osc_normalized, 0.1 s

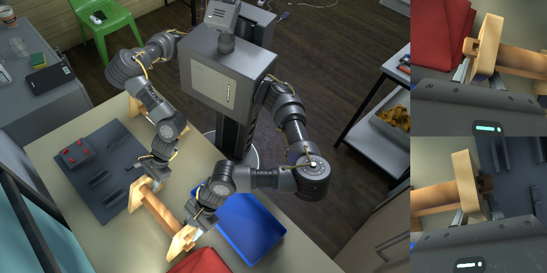R 567 21 881, 49 -10 -87, -19 -98 1, 42. L 610 253 883, 50 -11 -86, -19 -98 1, 42. Base. Camera 810 467 1880, -45 -34 -83, -60 80 0

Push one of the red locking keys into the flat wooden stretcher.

[-0.006, 0.002, -0.001, 0.000, 0.000, 0.000, 0.24, -0.003, -0.001, -0.001, 0.000, 0.000, 0.000, 0.24, 0.000, 0.000, 0.000]
